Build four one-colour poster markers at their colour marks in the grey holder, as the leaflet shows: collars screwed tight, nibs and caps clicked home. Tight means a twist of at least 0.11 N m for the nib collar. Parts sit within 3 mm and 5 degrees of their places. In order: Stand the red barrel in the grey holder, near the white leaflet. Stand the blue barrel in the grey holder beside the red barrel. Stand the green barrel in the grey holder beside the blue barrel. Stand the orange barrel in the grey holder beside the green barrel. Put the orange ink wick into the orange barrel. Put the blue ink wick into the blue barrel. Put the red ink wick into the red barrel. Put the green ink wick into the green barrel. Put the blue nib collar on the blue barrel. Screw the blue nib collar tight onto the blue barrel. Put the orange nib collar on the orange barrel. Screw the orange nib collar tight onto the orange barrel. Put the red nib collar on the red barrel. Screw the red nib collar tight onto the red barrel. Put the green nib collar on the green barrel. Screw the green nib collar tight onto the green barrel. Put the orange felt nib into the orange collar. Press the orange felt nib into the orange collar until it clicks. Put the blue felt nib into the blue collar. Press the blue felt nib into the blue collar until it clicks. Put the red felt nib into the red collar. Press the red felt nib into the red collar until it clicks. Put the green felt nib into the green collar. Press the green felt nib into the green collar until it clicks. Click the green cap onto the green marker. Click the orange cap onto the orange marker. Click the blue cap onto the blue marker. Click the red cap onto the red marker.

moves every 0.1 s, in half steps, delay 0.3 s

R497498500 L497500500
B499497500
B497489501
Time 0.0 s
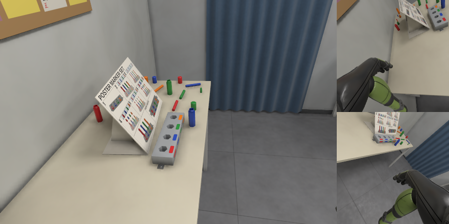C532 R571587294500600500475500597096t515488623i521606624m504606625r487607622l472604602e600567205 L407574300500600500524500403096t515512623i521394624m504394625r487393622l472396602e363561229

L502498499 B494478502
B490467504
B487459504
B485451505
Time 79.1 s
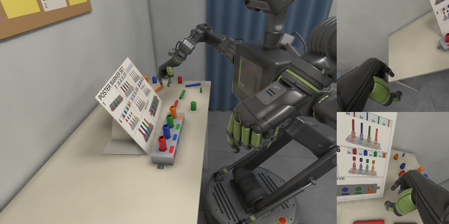C532 R484620519486596476419503559018t515524624i515570625m507544573r490540566l478539559e547577584 L533572335500600501599500511026t516482624i515424625m506456574r490460566l478461560e606578323

R485520601489496509500e583566490
R483524605489496509500e569550486
R484526599489498509500e551538486
R485522582491498508500e536524490
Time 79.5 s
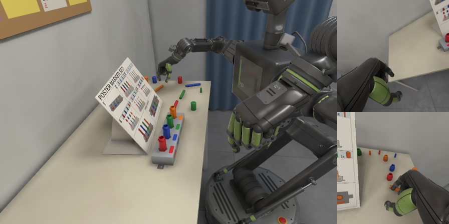C532 R481624542479592468418501557018t515524624i515570625m507543574r490540566l478539559e572597587 L533571335500600501599500511026t516482624i515424625m506456574r490460566l478461560e606578323

R490520563494498505500e520516493
R494512534
hold
hold
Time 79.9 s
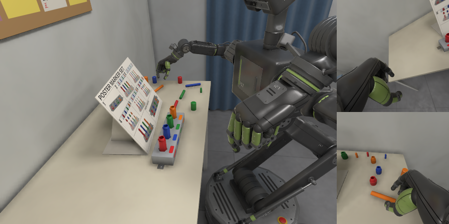C532 R479629563474588460416500555018t515524624i515570625m507543574r490540566l478539559e584606584 L533572335500600501599500511026t516482624i515424625m506456574r490460566l478461560e606578323

hold
hold
hold
R497500497
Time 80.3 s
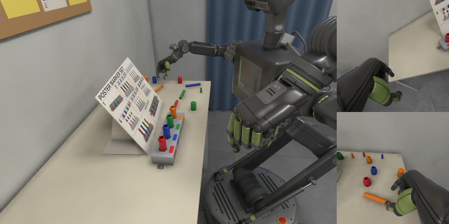C532 R478631567473587459416500555018t515524624i515570625m507543574r490540566l478539559e585607584 L533571335500600501599500511026t516482624i515424625m506456574r490460566l478461560e606578323

R496500495
hold
hold
hold
R499514496498500501500
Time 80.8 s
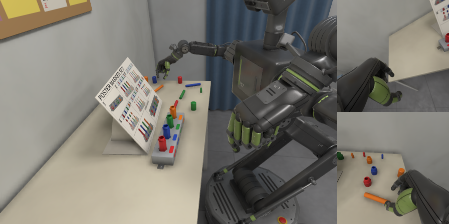C532 R478631567473587459416500555018t515524624i515570625m507543574r490540566l478539559e585607584 L533572335500600501599500511026t516482624i515424625m506456574r490460566l478461560e606578323

R499528493
R501534494
R500534497499500498500t500505500i500496500
R499536498e505510496
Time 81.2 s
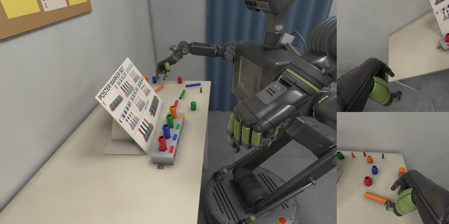C532 R478633566473587459416500555018t515524624i515570625m507543574r490540566l478539559e585607584 L533572335500600501599500511026t516482624i515424625m506456574r490460566l478461560e606578323

R497536500t500505500e503514495
R498530501t500505500i500496500
R500522500i500496500
R500512500t499504500i500496500
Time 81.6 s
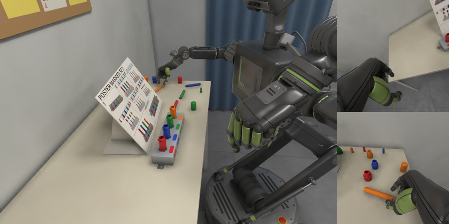C532 R478641565473587458416501555012t515528624i515567625m507543574r490540566l478539559e586608583 L533571335500600501599500511026t516482624i515424625m506456574r490460566l478461560e606578323

Rt499504500i500496500
R497504500t499504500i501496500
Rt499505499i501496500
hold
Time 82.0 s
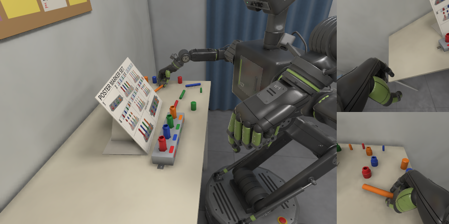C532 R478645566473587458416501555006t516532625i515563625m507543574r490540566l478539559e587609583 L533572335500600501599500511026t516482624i515424625m506456574r490460566l478461560e606578323

Rt499506498i500497499
Rt499509497i500492497m500500498r500500497l501500498
R498500501t499512496i501489496m500500497
R498486501m500500497r500500497l501500497
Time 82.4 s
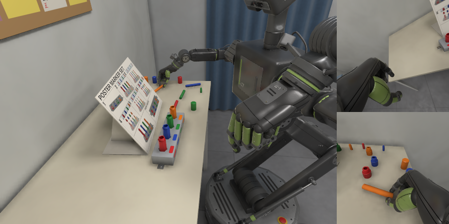C532 R478645565473587458416501555004t516533625i516561626m507543574r490540566l478539559e587609583 L533572335500600501599500511026t516482624i515424625m506456574r490460566l478461560e606578323

R499466498500498500500t500509497i502491497m500500497r500500497l501500497
R499448493506494498500t501505499i501495499m500500497
R500438487514488491500t501504499i501496499m500500497r500500497l500500498e473476512
R500434472521484488500i500496499m500500497r500501498l500501498e459470513
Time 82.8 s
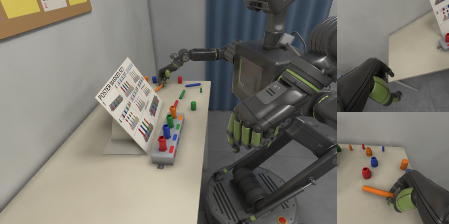C532 R478643566473587458416501555002t515535624i516560625m507543571r490540563l479539557e587609583 L533572335500600501599500511026t516482624i515424625m506456574r490460566l478461560e606578323

R501430457525480487500t500506498i500495498
R504434445527478488500t501507498i501494498m500501498r500501499l500501499
R507444437527478488500t501508498i501493498m500501498r500501498l500501499
R508448428529478488500t501509498i501491498m500501497l500501498
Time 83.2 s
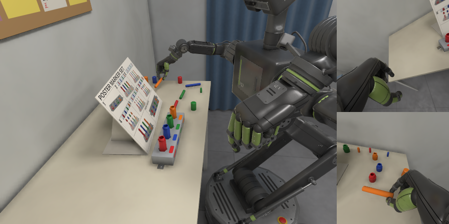C532 R479629562483593466411500546003t516534624i516561625m507544567r490540560l479540554e582604585 L533571335500600501599500511026t516482624i515424625m506456574r490460566l478461560e606578323

R508454425529480491500t501510497i501490497r500501498
R510460424529480491500t501511497i502489497m500500498r500501498
R510464424529478491500i502489496l500500499
R509466420529478494500r499501499
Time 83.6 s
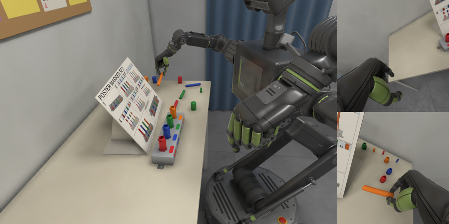C532 R480617548495599485405500531003t516535624i515560625m507545565r490541558l478541552e569593588 L533572335500600501599500511026t516482624i515424625m506456574r490460566l478461560e606578323

R510468419527478495500
R513470419529478497500e421424462
R513474419530478498500e421422452
R513474419530480498500e419422440
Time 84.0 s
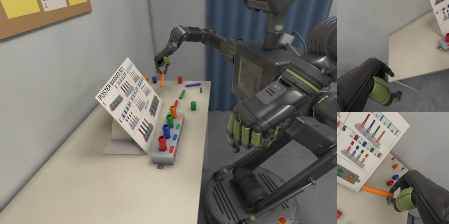C532 R483608530501600510401500513003t516535624i516560625m507545563r490543556l478541551e548577584 L533572335500600501599500511026t516482624i515424625m506456574r490460566l478461560e606578323

R513478416528480500500e423424429
R513478416530478501500e429424418
R515482418530478501500t502510497i501492497m500500499r500501499
R515482418528478503500t502511497i501491497
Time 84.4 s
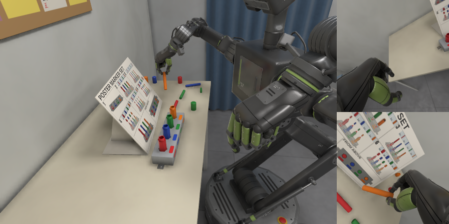C532 R485602512499595532400500497003t516535625i516560625m507545563r490543556l478541551e530560571 L533572335500600501599500511026t516482624i515424625m506456574r490460566l478461560e606578323

R515486418528478505500t502507498i501494498e458432394
R516488416526478507500t501505498i501496499m500500501r500499501l501500501e478418383
R517488418528478508500i500496499m500500503r500499502e494418377
R519490419528478508500t500505499i500496499r500499503l501499502e503430375
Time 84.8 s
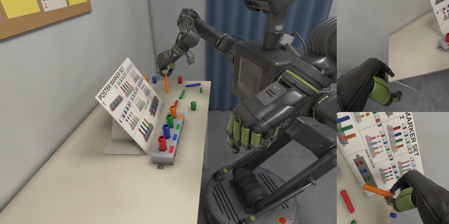C532 R487599496492586550402501482003t516535625i516560625m507545563r490543556l478541551e520549556 L533572335500600501599500511026t516482624i515424625m506456574r490460566l478461560e606578323

R519494419528478508500m499499503e511442373
R517496421527478511500e513460375
R516500422526480512500e511480382
R515506433520482512500
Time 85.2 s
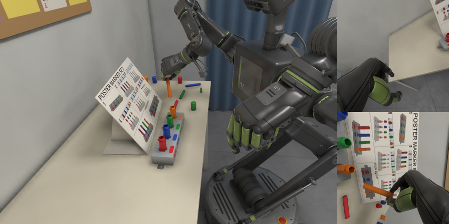C532 R490596478477573565406501466003t517534624i515561625m507545565r490542558l479541553e517532529 L533572334500600501599500511026t516482624i515424625m506456574r490460566l478461560e606578323

R512510449515486508500
R507506474508492504500
hold
hold
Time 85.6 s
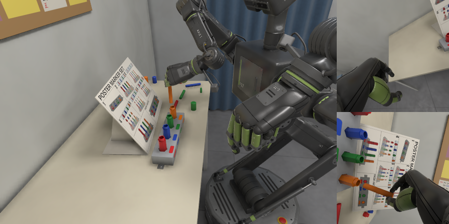C532 R493596461461556573412500453003t517535625i515561625m506544566r490542559l479540553e519526500 L533572334500600501599500511026t516482624i515424625m506456574r490460566l478461560e606578323

hold
hold
hold
R500498503
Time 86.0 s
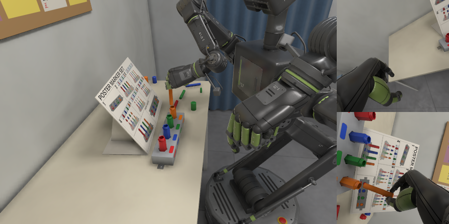C532 R493596460460555573412501452003t517535625i515561625m506544566r490542559l479540553e519527499 L533572335500600501599500511026t516482624i515424625m506456574r490460566l478461560e606578323

R501498504
hold
hold
R500498503
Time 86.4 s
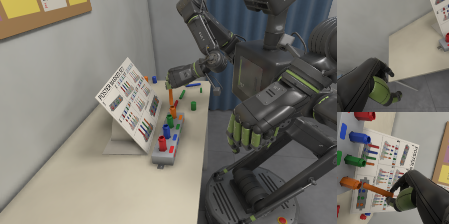C532 R493596460460555573413501452003t517535625i515561625m506544566r490542559l479540553e519527499 L533572335500600501599500511026t516482624i515424625m506456574r490460566l478461560e606578323

hold
R500504503503500500500
R501514502507500499500
R501520502507500496500
R501518502
R501518502502500499500
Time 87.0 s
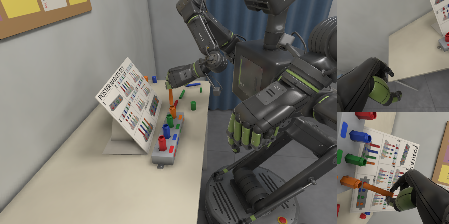C532 R493597460460554574412502452003t517535625i515561625m506544566r490542559l479540553e519527499 L533572335500600501599500511026t516482624i515424625m506456574r490460566l478461560e606578323

R500524503
R500536503
R501548502
R501552502
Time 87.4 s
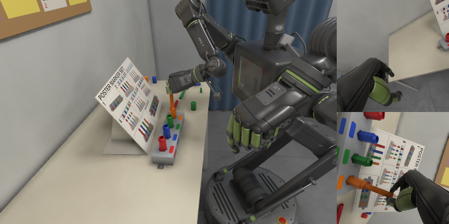C532 R493601460461553576413505452003t517535625i515561625m506544566r490542559l479540553e517529496 L533572335500600501599500511026t516482624i515424625m506456574r490460566l478461560e606578323

R501552502t499504499i501495499l500500501e472544479
R501548502e466552487
R500538503e472544492
R500522503e485526492
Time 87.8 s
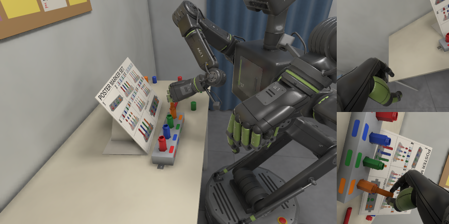C532 R493612460461552576412505452003t517535625i515561625m506544566r490542559l479540553e514534491 L533572335500600501599500511026t516482624i515424625m506456574r490460566l478461560e606578323

Re493510498
hold
hold
hold
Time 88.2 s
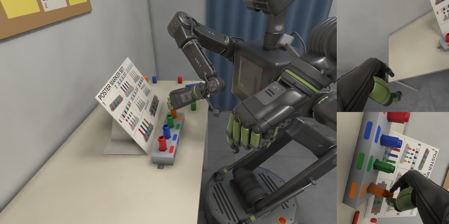C532 R493619460461552576412505452003t516534625i516561625m506544566r490542559l478540554e508544489 L533572335500600501599500511026t516482624i515424625m506456574r490460566l478461560e606578323

R498498501498500501500t500502499i500497499
Rt499500500i500499500
R501498502t500498500i500502500
R501494502499500498500t500499500
R501470504497496497500t500497500i500503500
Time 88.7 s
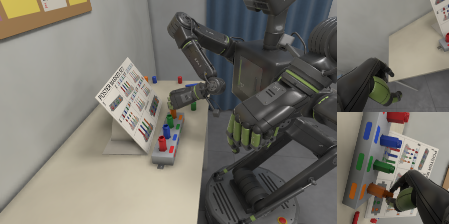C532 R493619460461552576412504452003t516534625i516561625m506544566r490542559l478540554e508544489 L533572335500600501599500511026t516482624i515424625m506456574r490460566l478461560e606578323

R501442507495494497500t500493500i499506500m500500501r500500501
R504422517488488492500t499491500i499507500m500500502r500498503l500500502
R507410530481480487500r500498503
R510410549477476485500m500500502r500498504e530460657
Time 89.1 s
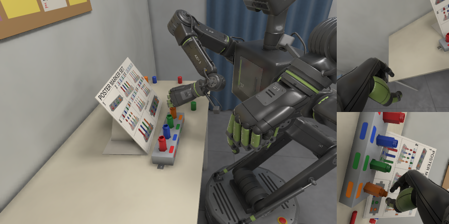C532 R493615460460554574413504450007t516532625i516563626m506544566r490542559l478540554e508542491 L533572334500600501599500511026t516482624i515424625m506456574r490460566l478461560e606578323

R513420565479476484500m500500502l500500502e539482671
R514434577480478483500m500500502r500500502e545514679
R515446584482478481500m500500502r500500502e555544678
R516458591483478480500m500500502l501500501e565572672
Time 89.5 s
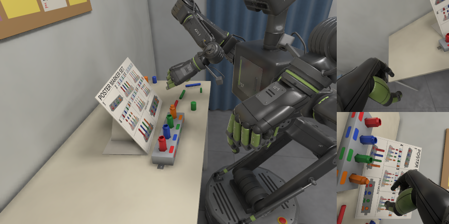C532 R495595469455570556424504435018t515524625i515570626m506544569r490540564l478540556e516532527 L533572335500600501599500511026t516482624i515424625m506456574r490460566l478461560e606578323

R515468597482478479500m500500502e577596657
R515478599484478477500m500500502e583614637
R515486599485478476500m500500502l500499501e587620610
R514496598487478475500m500500502e584614579
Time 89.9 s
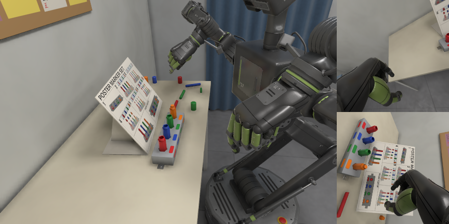C532 R499586485457581539436503424019t515523625i515570626m506543571r490540565l478540558e526541556 L533572335500600501599500511026t516482624i515424625m506456574r490460566l478461560e606578323

R514504598488478476500
R514512598489478475500l501500501
R514518595489478475500
R513526593491476474500
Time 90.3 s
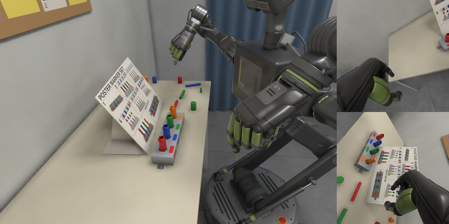C532 R503584506467592521451502413019t515523625i515570626m506543573r490540566l478539559e545567581 L533572335500600501599500511026t516482624i515424625m506456574r490460566l478461560e606578323

R512534592493476472500
R511542588494478471500e533544502
R510548583496478470500
R507554577497476471500
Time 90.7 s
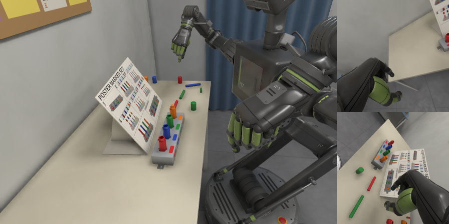C532 R508590526481598507467501405019t515523625i515570626m506543573r490540566l479540559e561586587 L533572335500600501599500511026t516482624i515424625m506456574r490460566l478461560e606578323

R506562570498476473500
R506570563500476472500
R505576559500476472500
R503580550500476472500
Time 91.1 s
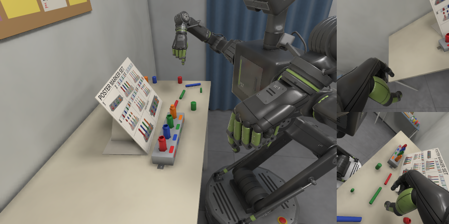C532 R512601543501600500485500401019t515523625i515570626m506543573r490540566l479540559e567594587 L533572335500600501599500511026t516482624i515424625m506456574r490460566l478461560e606578323

R502582540503476472500
R499578527504478476500
R498568520503482479500
R498540510503490487500
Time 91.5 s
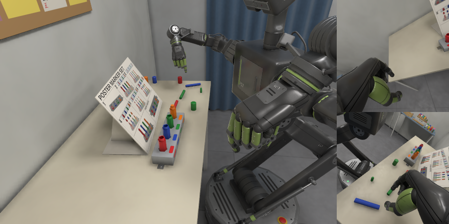C532 R514619555522598500503500400019t515523625i515570626m506543573r490540566l479540559e569593588 L533571335500600501599500511026t516482624i515424625m506456574r490460566l478461560e606578323

hold
hold
hold
hold
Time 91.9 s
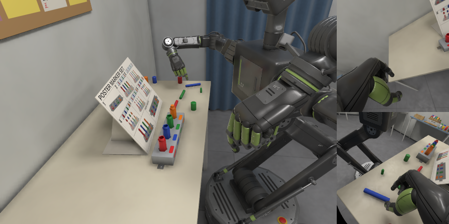C532 R515631559534594505514500401019t515523625i515570626m506543573r490540566l479540559e564589587 L533572335500600501599500511026t516482624i515424625m506456574r490460566l478461560e606578323

hold
hold
R497500497
hold
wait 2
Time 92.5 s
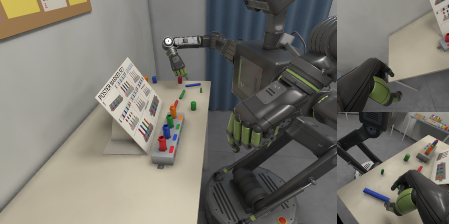C532 R515630559533594505514501401019t515523625i515570626m506543573r490540566l479540559e564589587 L533572335500600501599500511026t516482624i515424625m506456574r490460566l478461560e606578323

R502520499
R502542496497500500500t500507500i500494500
R502552496496500498500
R499550498t500507500i500494500
R500540500t500506500i501494500
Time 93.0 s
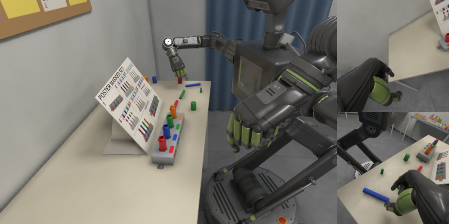C532 R515632559533594505514501401019t515523625i515570626m506543573r490540566l479540559e564589587 L533572335500600501599500511026t516482624i515424625m506456574r490460566l478461560e606578323

R500524500t500506500i501494500
R500512500t500506500i501494500
Rt500502500i500496500
Rt499505498i500495498r500501500
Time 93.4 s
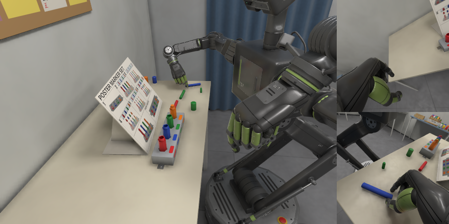C532 R515643558534594504514499401007t515531625i515564626m506543574r490540566l479540559e563588587 L533572335500600501599500511026t516482624i515424625m506456574r490460566l478461560e606578323

R500504500t500510496i501491496m500500498r500501498l500500498
Rt500514495i502489496m500500497r500500497
Rt500513496r500500497l500500497
Rm500500497r500500497
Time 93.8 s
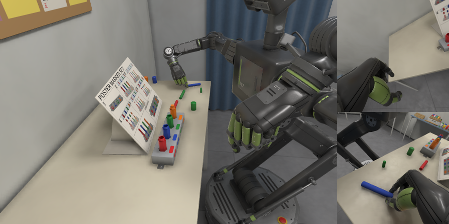C532 R515644558534594504514499401004t516533625i516560626m506543574r490540566l479540559e563588587 L533572335500600501599500511026t516482624i515424625m506456574r490460566l478461560e606578323

R500498500m500500497r500500497l501501498
R500484500m500500497r500500497l501501498
R500464497t500511497i501491497m500500497r500500497l501501498
R498442491t500507498i500495498m500500497l500500498
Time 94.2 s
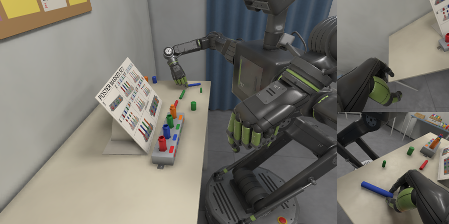C532 R515644559534594504514499401003t516534624i516559625m506543570r490540562l479540556e563588587 L533572335500600501599500511026t516482624i515424625m506456574r490460566l478461560e606578323

R496428480t501506499i500496499r500501498l500500498
R491424455m500501499l500500499
R485426432r500502500
R483436418501500502500t501505498i501494498l500500501
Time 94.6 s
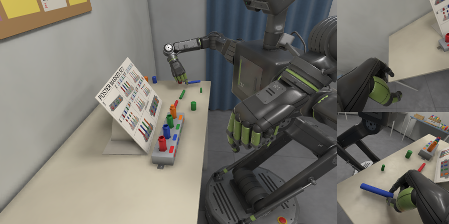C532 R515637558534594504513499401003t515534624i516560625m506544567r490540559l479541554e564588588 L533572335500600501599500511026t516482624i515424625m506456574r490460566l478461560e606578323

R484444409499502506500m500500501
R484452409497506518500t500506498i501493498
R485458411494508531500t501508498i501492498m500500499l500500499
R488464411494508536500t501509497i501491497r499500498
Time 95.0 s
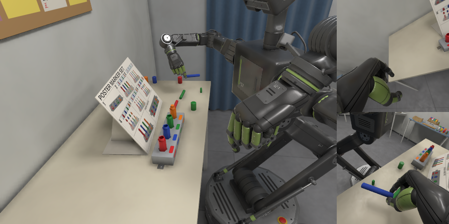C532 R512621544533594504514500401003t515535625i516561626m506544566r490542559l479541553e558585587 L533572335500600501599500511026t516482624i515424625m506456574r490460566l478461560e606578323

R488468411495508538500t501510497i501490497m500501497r499501498l500501498
R486470408495508538500t501511497i502489497
R484472406495508538500i502489496r500501498
R484476406495508538500m500500499l500500499
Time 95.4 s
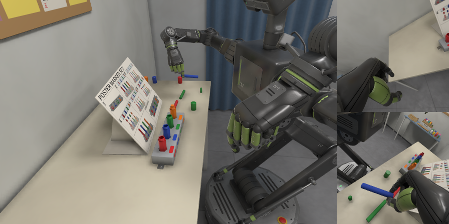C532 R507612524514599501509500400003t515534624i516560626m507544565r490542558l478541553e554582586 L533572335500600501599500511026t516482624i515424625m506456574r490460566l478461560e606578323

R487478407495508538500t501512496
R486480405498508538500e455454478
R483480405498508538500
R482480403499508540500
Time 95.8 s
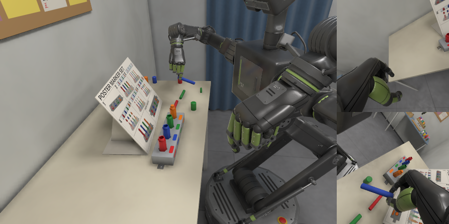C532 R503606504486599500503500400003t515534624i516559625m507545563r490543556l478542551e549578584 L533572335500600501599500511026t516482624i515424625m506456574r490460566l478461560e606578323

R483484405498508538500
R482486403498506538500
R483486402499506540500
R483488402499508540500e426428387
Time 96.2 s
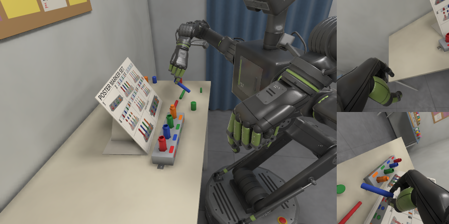C532 R498601483460591503497501400003t515535624i516560625m507545563r490543556l478542551e536566577 L533572335500600501599500511026t516482624i515424625m506456574r490460566l478461560e606578323

R483490402501508538500
R482490400502506540500
R482494400502506540500
R482498400502508540500
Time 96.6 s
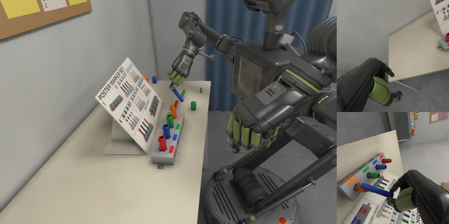C532 R494598462436577507491501400003t515535624i516560625m507545563r490543556l478542551e519551557 L533572335500600501599500511026t516482624i515424625m506456574r490460566l478461560e606578323

R482500403502508537500e477484345
R485504416503506531500e492492366
R489508437503504526500e498502398
R493506467501502517500
